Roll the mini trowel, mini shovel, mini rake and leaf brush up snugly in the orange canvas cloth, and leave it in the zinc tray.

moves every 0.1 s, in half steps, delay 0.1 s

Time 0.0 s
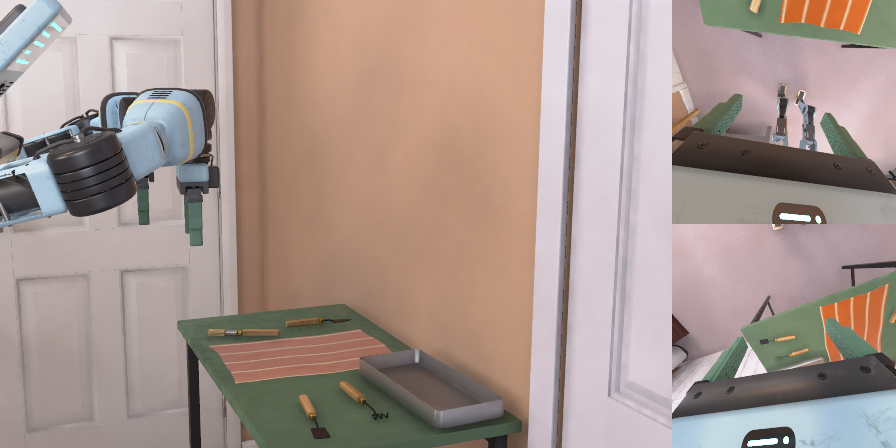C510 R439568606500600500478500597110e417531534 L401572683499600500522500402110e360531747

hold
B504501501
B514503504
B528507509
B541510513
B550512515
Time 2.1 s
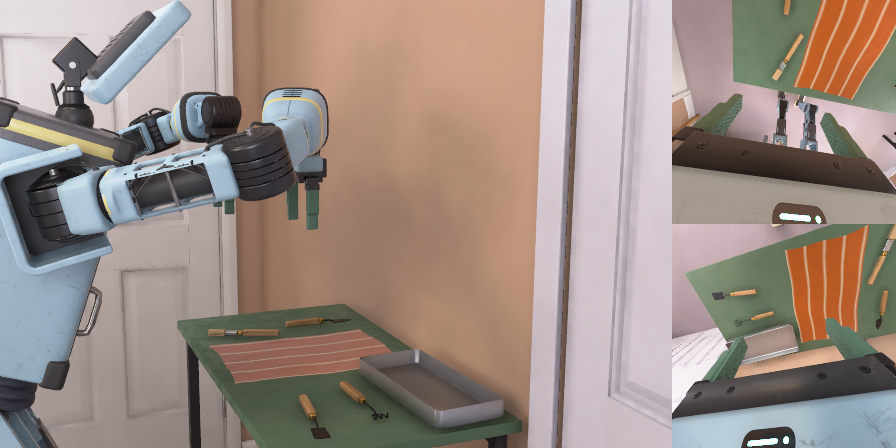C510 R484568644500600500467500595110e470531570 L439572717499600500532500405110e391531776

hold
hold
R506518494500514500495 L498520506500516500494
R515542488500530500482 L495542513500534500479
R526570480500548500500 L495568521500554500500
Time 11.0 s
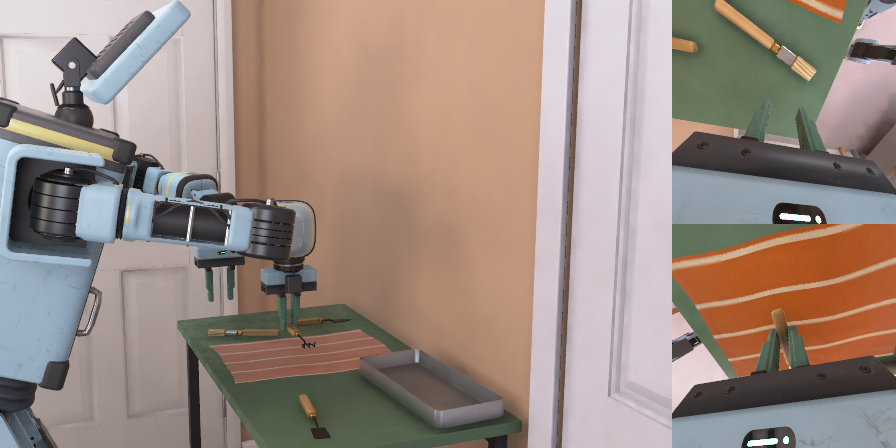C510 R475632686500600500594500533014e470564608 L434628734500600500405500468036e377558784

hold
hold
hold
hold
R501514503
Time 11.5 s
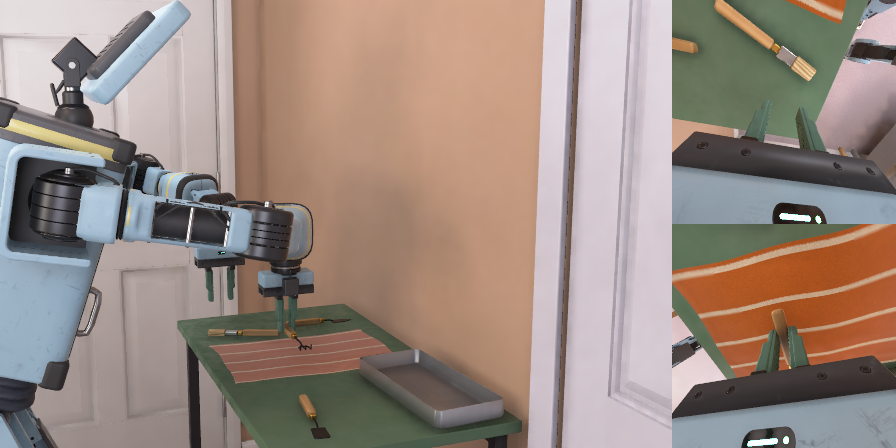C510 R474634687500600500594500533014e468565611 L434628734500600500405500468036e377558784

R501530504
R499542502
R499544502
R501536503
R500524500500500500514
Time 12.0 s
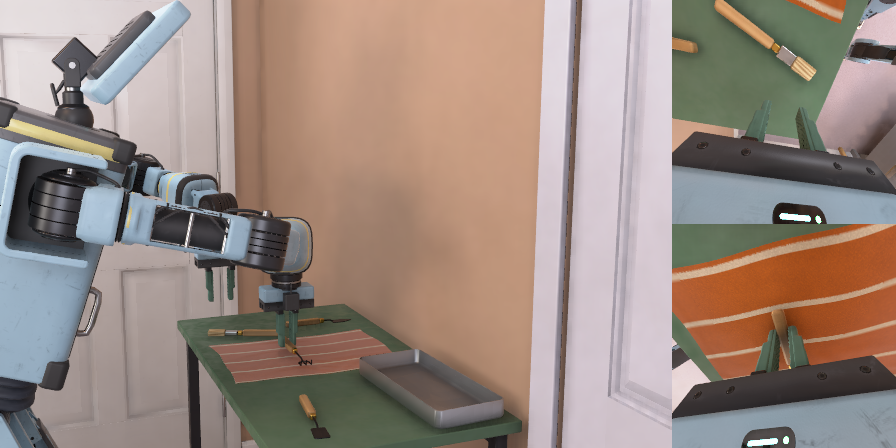C510 R474643688500600500594500533014e467570613 L434628734500600500405500468036e377558784

R501512498500500500505
hold
hold
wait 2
R500496500 L503500499500496500500
R500480500 L514500490500478500500
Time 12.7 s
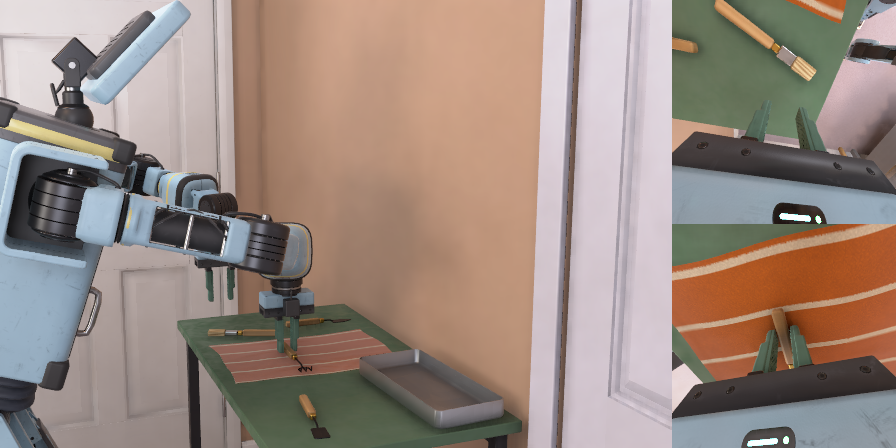C510 R474645688500600500594500533019e466572613 L434628734500600500405500468036e377558784

R500460500 L530502481500458500503
R503440492500504500500 L547504470500436500500
R502430482500512500503 L558504463500418500500
R505448462500542500500 L563502461500410500500e563512465
R507476445500570500504 L562504463500410500500e561510464
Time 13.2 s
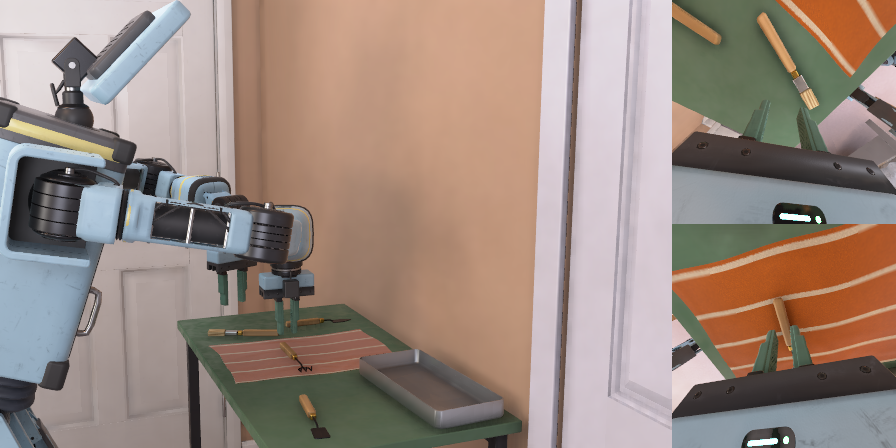C510 R475633686500600500596500529019e469565610 L443629728500600500431500428039e387561780

R511494434499582502500e515496433 L557512465498414499500e553514464
R510500429499586502507e512498430 L549522469498422499500
R511498427500586500500 L533532480500452500500
R511502427500586500500 L512542491
R513500428500586500500 L503526497
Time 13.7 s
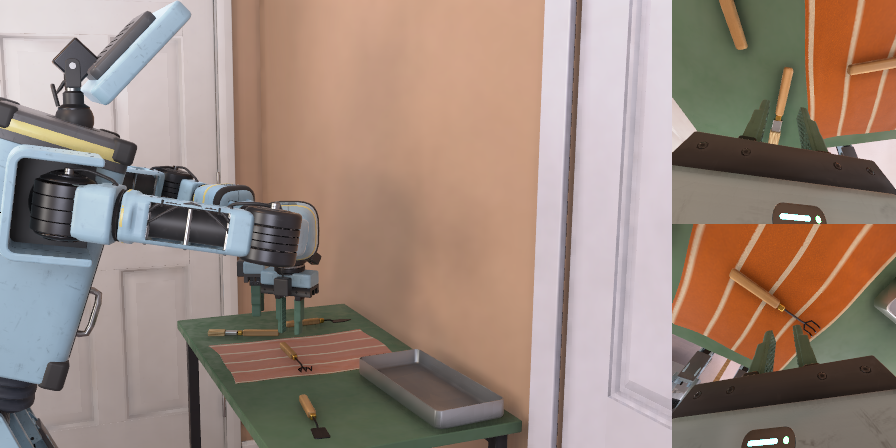C510 R477630668500600500589500455026e473564592 L457634719499600500495500400039e401566770

R511500427500584500504
R509500427499584502500
R511502427499586502500
R510502429500586500500
R511500427500584500504e485496435
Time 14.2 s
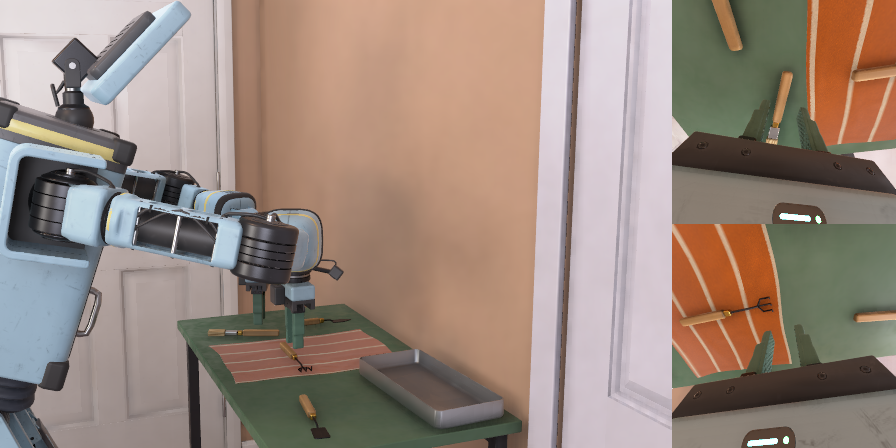C510 R480629648500600501528501404030e471566572 L457637718499600500495500400039e401568769

R511500427499584502500e482494436
R511500427499584502500e480498438
R511502427500584500500e475500438
R511500427500586500504e473498439
R511500427500586500500e471496443
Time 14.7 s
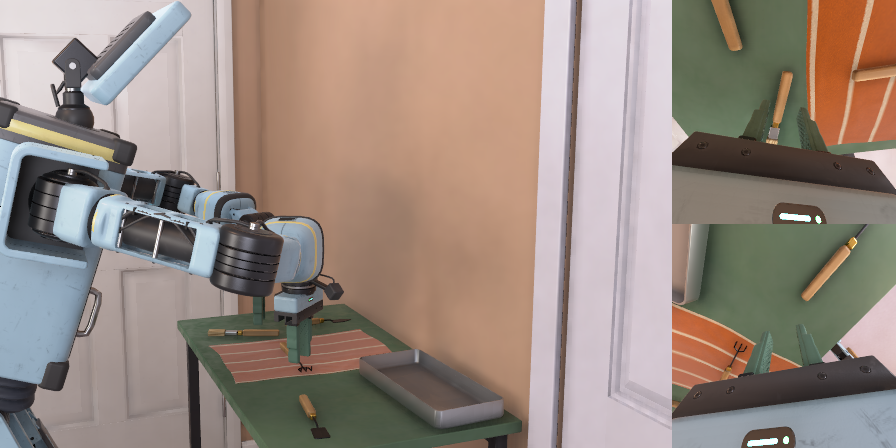C510 R483630628500600501450501414034e465565553 L457637719499600500495500400039e401568769

R510504429499584502500e471496445
R510510436499578502500
R508522448500568500500
R505534468500540500500
R503536486500514500503
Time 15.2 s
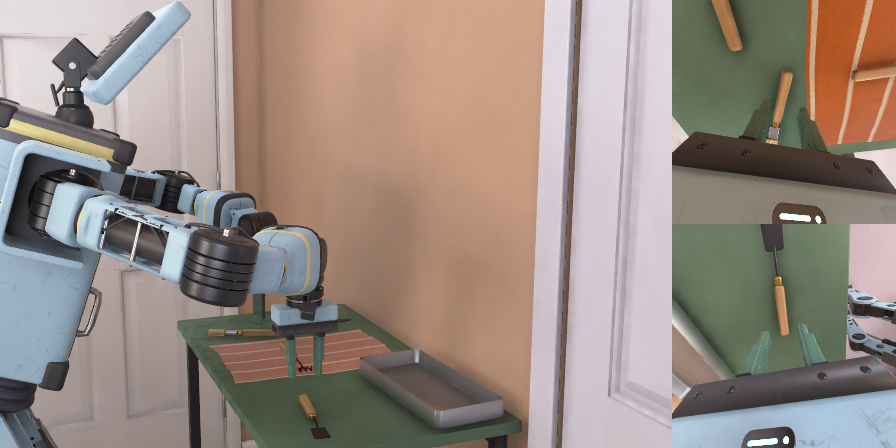C510 R486632610500600501404500473038e457565539 L457637718499600500495500400039e401568769

R499524496
hold
R500502500498498499500
hold
hold
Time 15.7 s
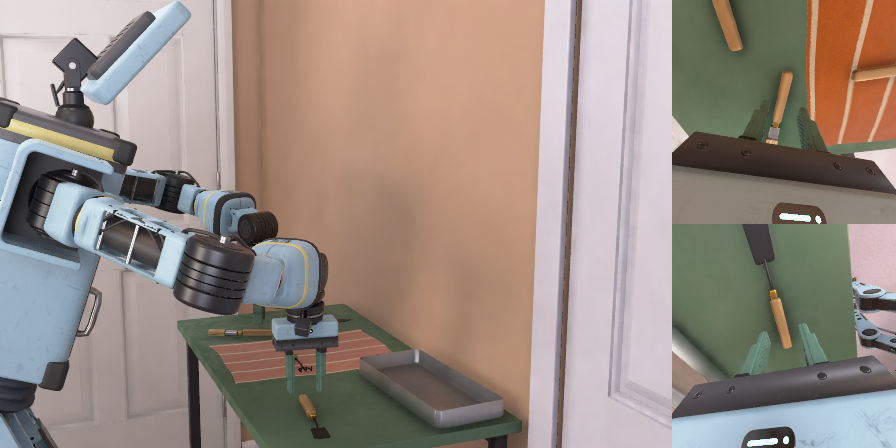C510 R486637608500600500402500478041e456567538 L457637719499600500495500400039e401568769

hold
L502510501
L503522503
L505528504
L505528504
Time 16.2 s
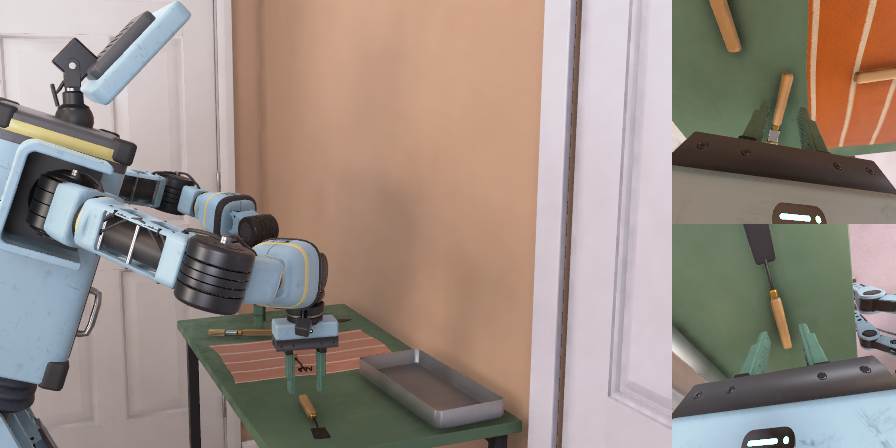C510 R486637608500600500402500478041e456567538 L458639719499600500495500400039e401569769

L503528503
L503524503500502500461
hold
L500504500
hold
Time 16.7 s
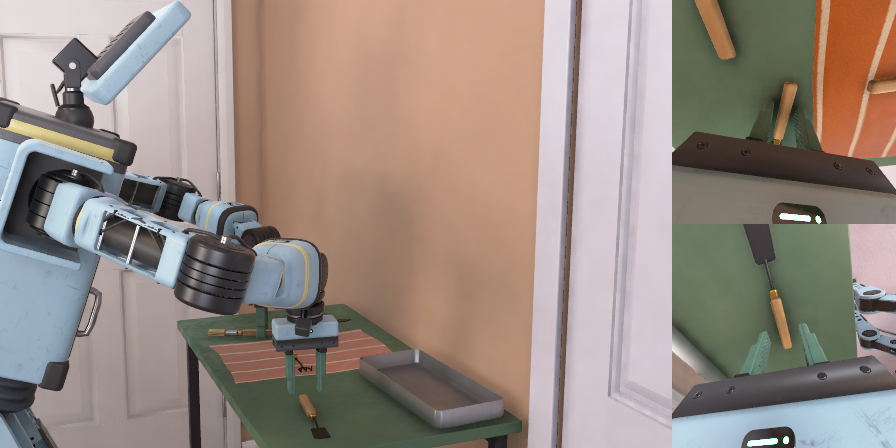C510 R486637608500600500402500478041e456567538 L459646720499600500494500400022e401572768

hold
hold
L500498500
L500484500
L502464501
L504442495
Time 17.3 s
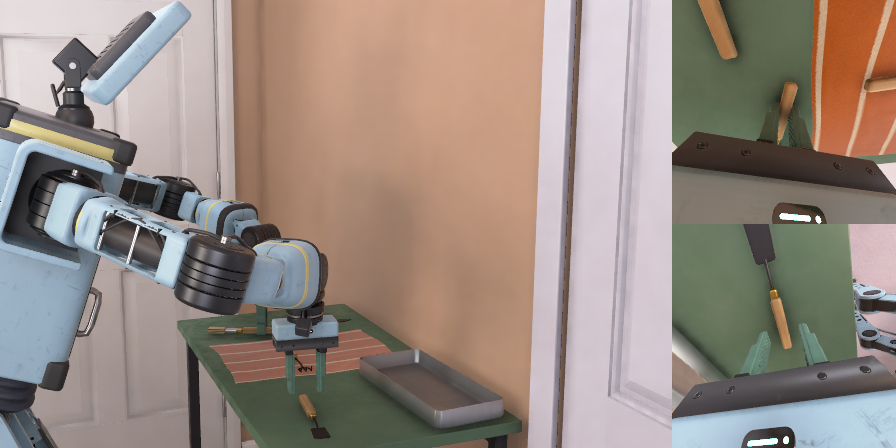C510 R486637608500600500402500478041e456567538 L459643720499600500494500400014e401571768

L510430484500506500500e513464500
L525448458500532500500e536470477
L541476432500560500500e555486452
L553494417500572500500e564496433
L557500412500574500500e565500423
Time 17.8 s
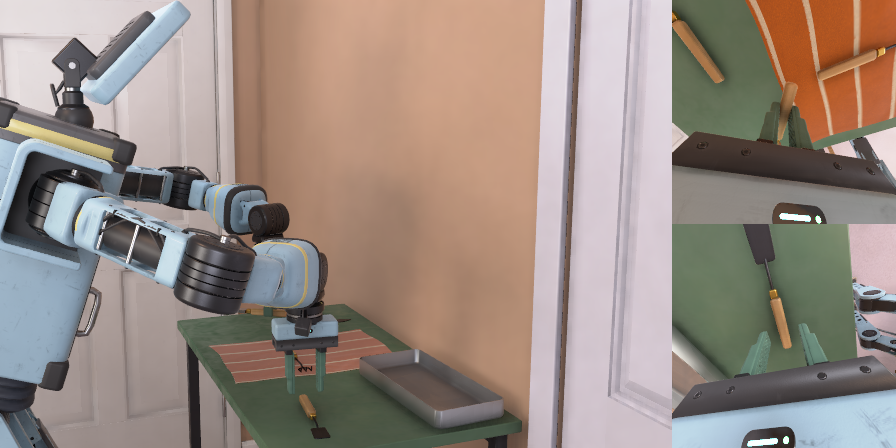C510 R486637608500600500402500478041e456567538 L466631709499600500464500407014e409565763

L557500412501574498500e561500418
L557500412499574497500e554500413
L553500415499572497500e547498410
R500500500 L549506422501568498500e539500414
L534514446501546498500e525506435
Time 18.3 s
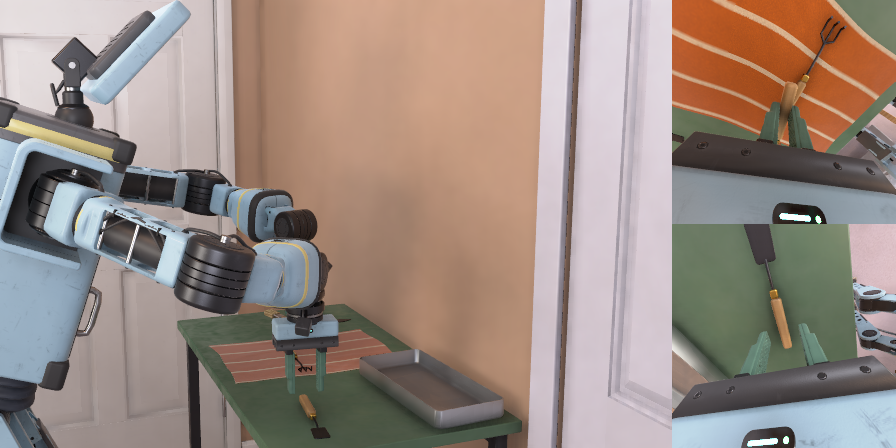C510 R486637608500600500402500478041e456567538 L480631687499600500416499446014e425565740

L519516471500524500500
L508510488
hold
hold
hold
R500510500 L503514503500502500500
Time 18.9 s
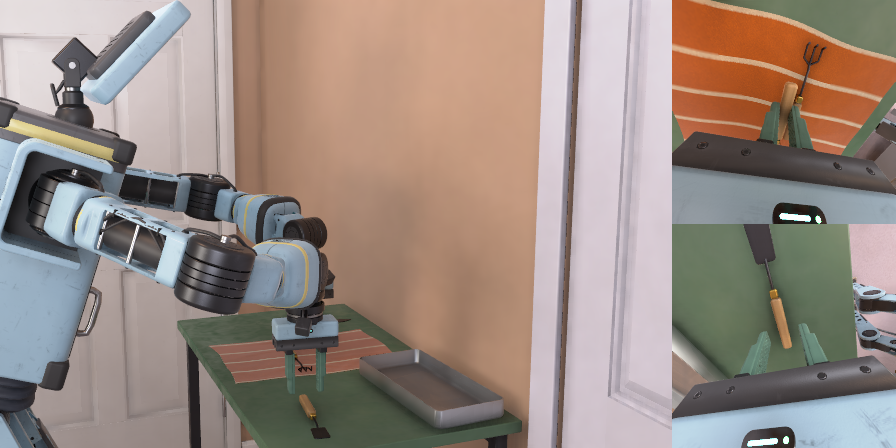C510 R486637608500600500402500478041e456567538 L485634678499600500405499468014e428566729

R501520503 L504530506
R501528504500498500500 L503542503
R501528504500496500500 L503544503
R501526504 L502536501
R501522504500498500460 L500524500501500498515
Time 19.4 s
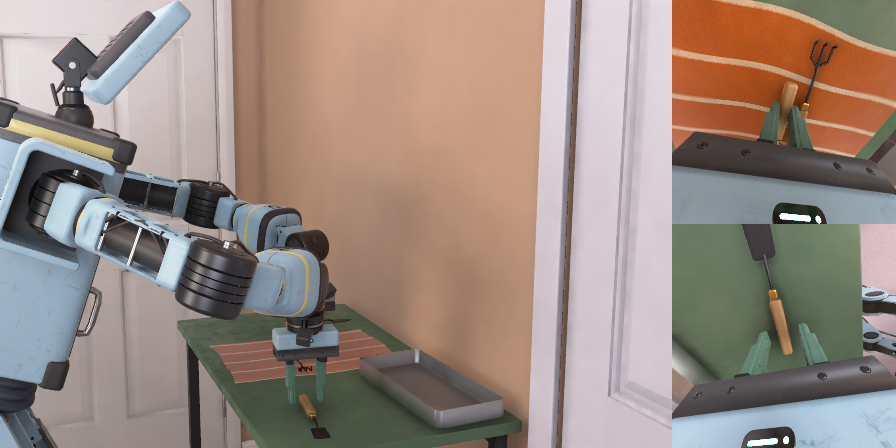C510 R486643609500600500403500477041e457569540 L486642679499600500405499468014e428570727

R499514502 L500510500500500500505
hold
L500500500
hold
hold
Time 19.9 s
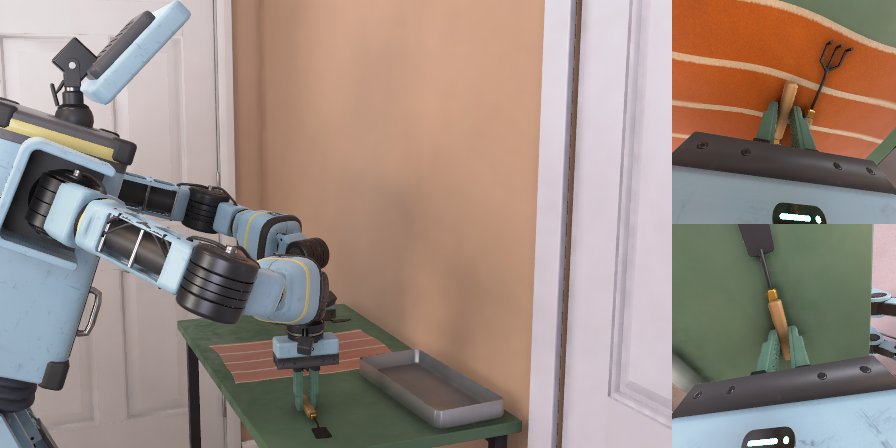C510 R486646609500600500403500476014e457571541 L486645679499600500405499469019e427572726

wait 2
L500498500
L500482500
R500496500 L499460502
R500478500 L499436508500498500500e502462524
R499458502 L499424521500488500505e499456534
R500438511502492501500 L493446555500460500500e488470553
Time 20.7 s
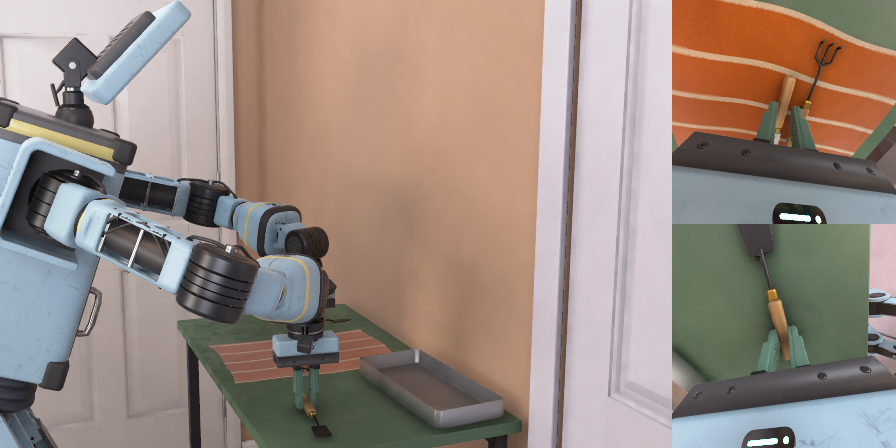C510 R486644609500600500403500476014e457570540 L486637680499600500405499468019e428568729

R499432521500478500500 L491478586500432500504e475488570
R499452540500450500500 L489496604499418502500e467498575
R500478555500424500500e530490542 L487500608499414502504e462500571
R501494562500414500500 L487500608500414500500e459500568
R500500566500412500500 L487502608500416500505e457500561
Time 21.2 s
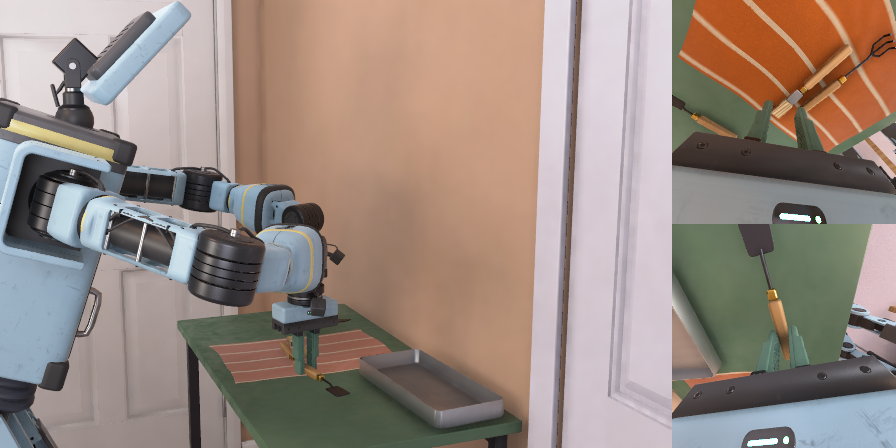C510 R486631617500600500418500443014e461565545 L483630703500600500442499419032e421564747

R499500568500412500500 L487502610499416502500e458500557
R499498568500412500500 L487502608499416502503e459500551
R498500565500412500500 L489512598502422501500e464506540
R500498566501412498500 L492518582502432501500e471508528
R498502565501412498500 L493534550500460500500e483514513
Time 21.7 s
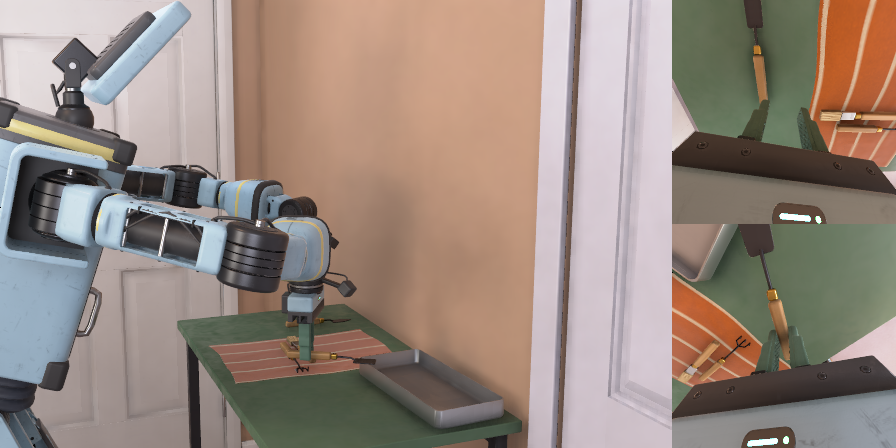C510 R486630636499600500489500401014e468565561 L480631732500600500517500401040e410564762

R499498568501412498500 L497536520500488500500
R499498568500412500500 L499526504
R500500566500412500500
R500498566502410501500
R498500567500410500500
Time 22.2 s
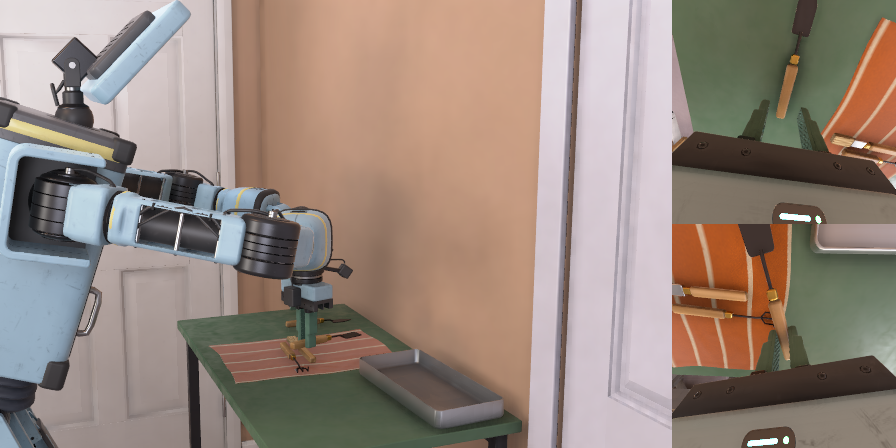C510 R486630654500600500567500426014e472564579 L479637739499600500534500406040e407567764

R499500568501412498500 L501500498
R500500566501412498500
R499500563500412500500
R498502559500416500500
R499510544502440501500
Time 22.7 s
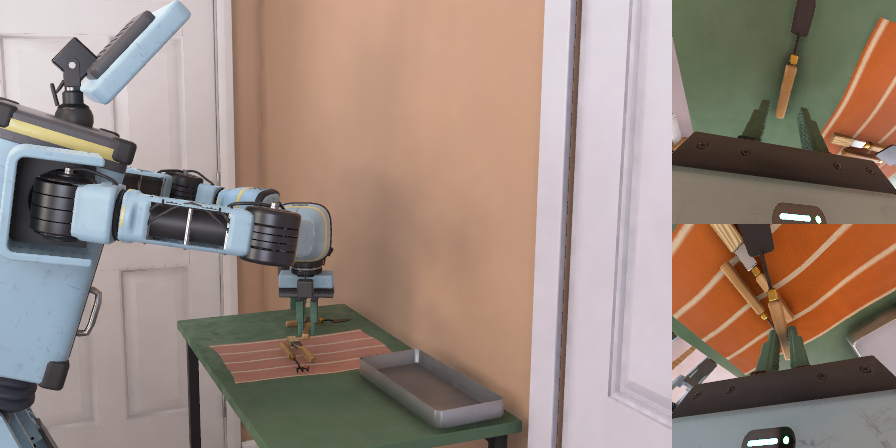C510 R486631672500600500600500502014e472564598 L479637739499600500534500406040e408567763

R501514528502466501500
R500512513500484500500
hold
R500500500
hold
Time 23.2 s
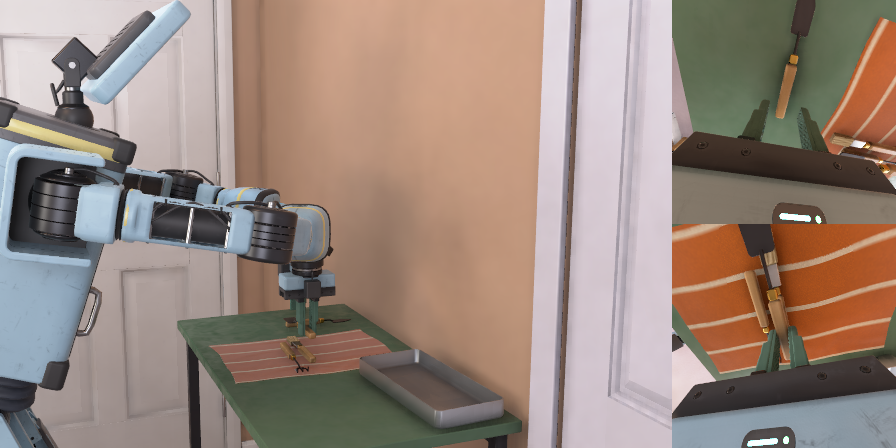C510 R486633679500600500594500533014e470565605 L479637739499600500534500406040e408567763

hold
R500510500 L502516501
R500522500 L503532503
R498532499 L503540503
R500532500 L505534504500500500460
R500526500 L504520501
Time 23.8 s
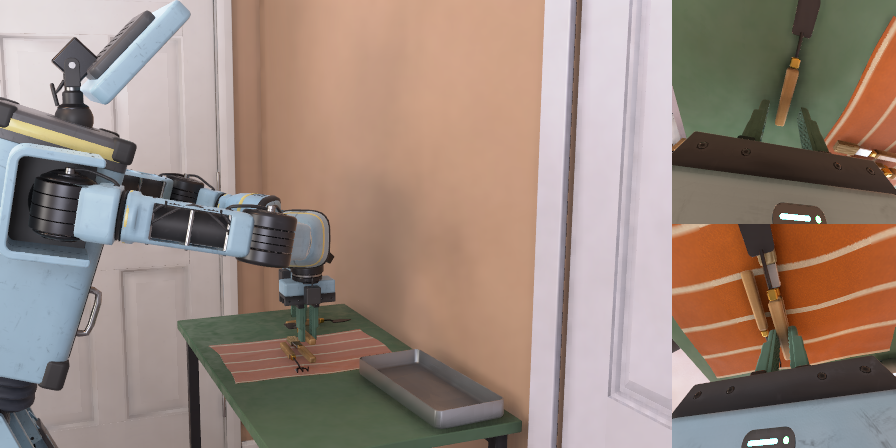C510 R486637679500600500594500533014e470567605 L480643739499600500534500406040e408570762

R500518500501500498514
R500508500501500498505 L500500500
hold
R500500500
hold
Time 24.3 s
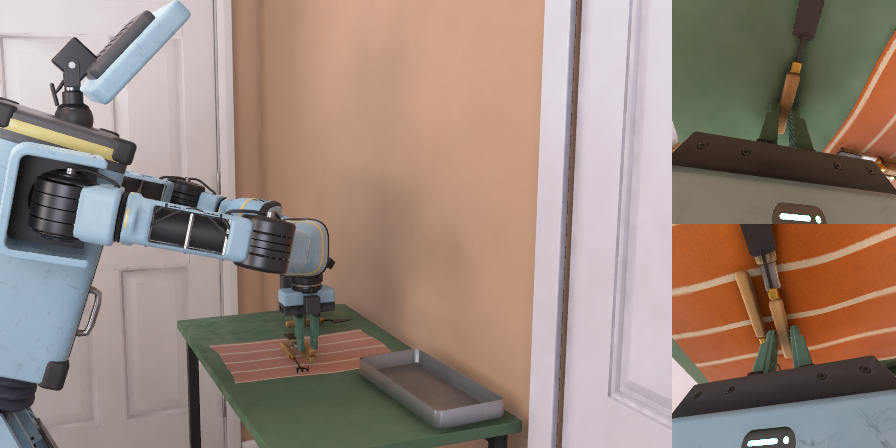C510 R485641679500600500594500533019e469569606 L480646739499600500534500406014e409571761

hold
R500498500 L500498500
R499482497 L500484500
R499464491500500500503 L500464500
R496458464 L500440494501502498500
R490464433500500500503 L498428482500508500500
R487476406e515478403 L496446456500536500500e508470501
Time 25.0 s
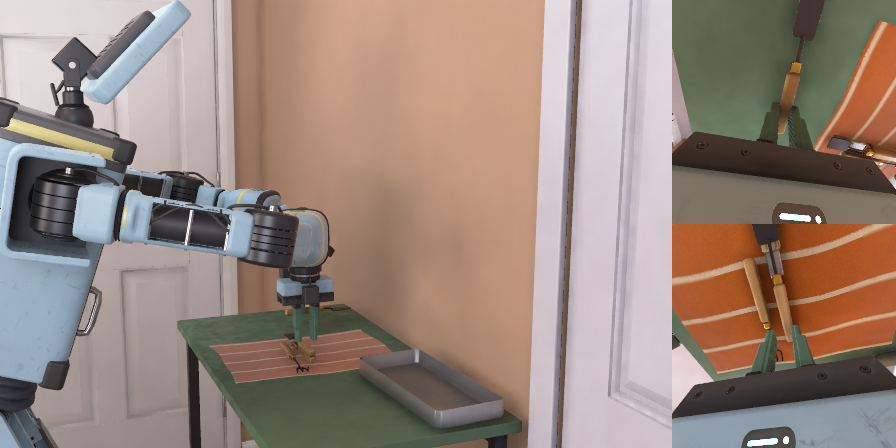C510 R485634674501600500594499533025e471566601 L480636738500600500533500406014e408568763

R483488392499500502503e508482393 L495476430500566500500e517482487
R481494385 L494494415500578500500e523496478
R483492386499500502504 L493498411500578500500e525500473
R483492386 L492498410500578500500e527500467
R483492386500500500503 L492500410500580500500e527500465
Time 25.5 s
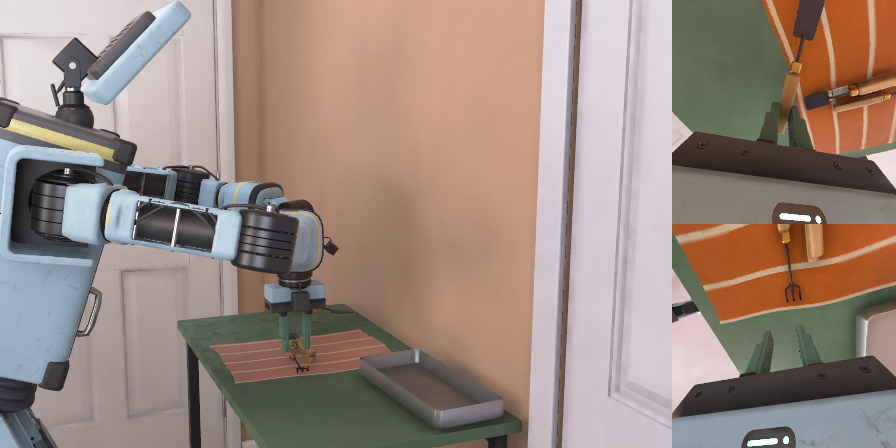C510 R480631644500600501594500533032e472561571 L478631718500600500470500405014e412564759

R482494390 L492502408500580500500e530500462
R483496398 L492502408500578500500e530500458
R488494421 L493498413500578500500e529500455
R493496449 L492502421498574499500e526500456
R497500473497500501500 L494514445498550499500
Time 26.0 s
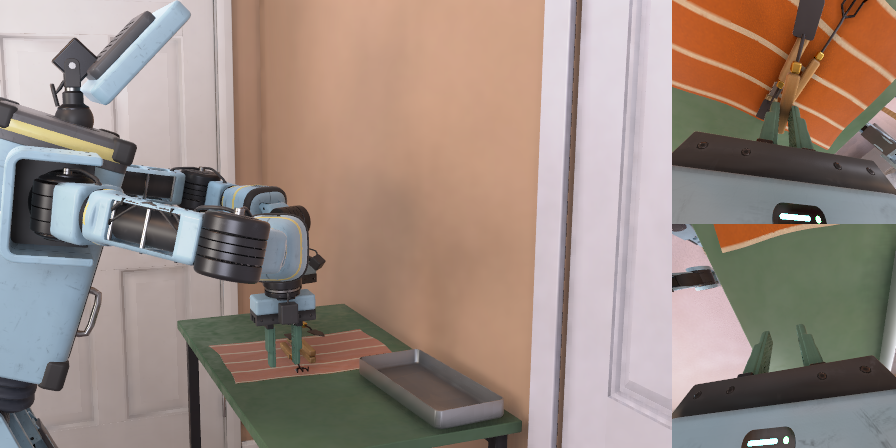C510 R476629618500600501594499533035e462558544 L476631693499600500412500452014e421564748

L498514470500526500500
L498512487500510500500
L499504496
hold
hold
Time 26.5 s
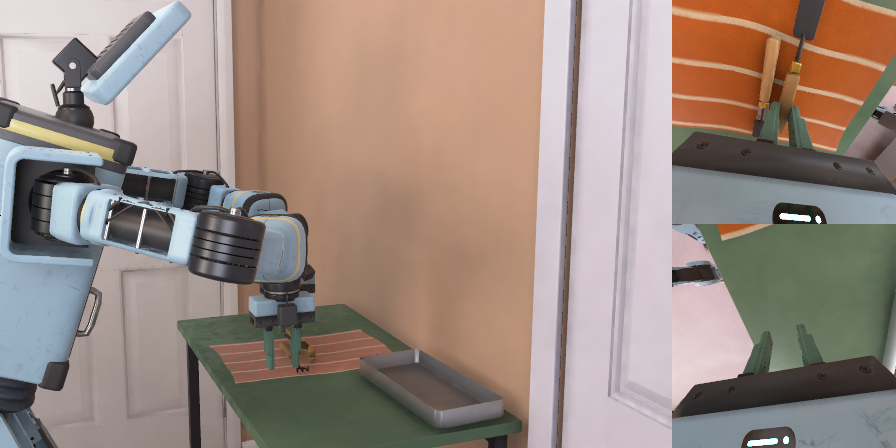C510 R475629616500600500594500533035e460558542 L475633687500600500405500469014e423565743

L498510499500504500500
L496522499500508500500
L498530499
L500530500
L500526500
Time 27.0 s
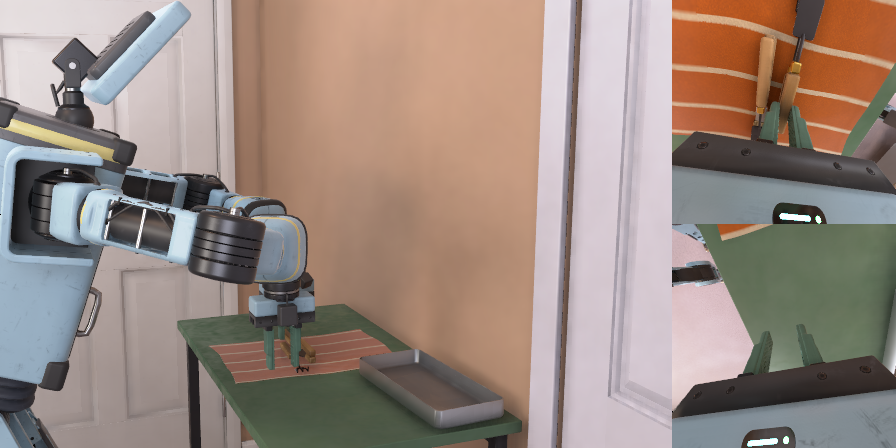C510 R475629616500600500594500533035e460558542 L475638687500600500404499472014e423567742

L500518500500500500515
L500508500500500500505
hold
hold
hold
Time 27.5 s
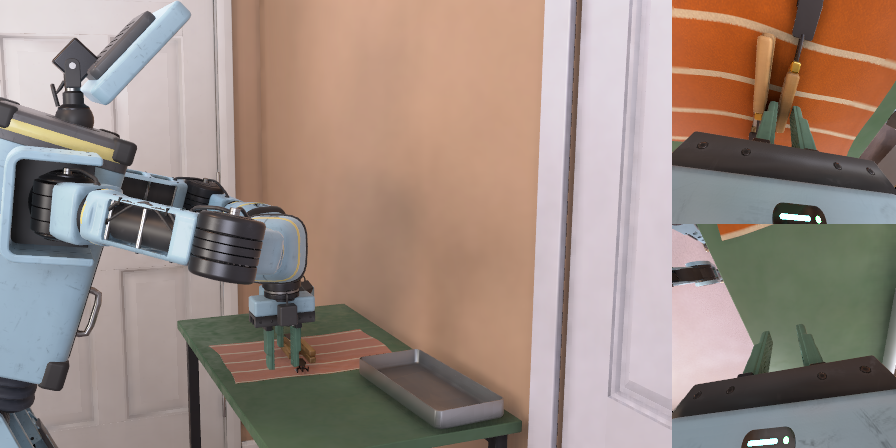C510 R475629616500600500594500533035e460558542 L475641686500600500404500472019e423570741

hold
L500498500500500500503
L500486500
L502474501500500500540
L510476495500498500540
L516484491500496500530
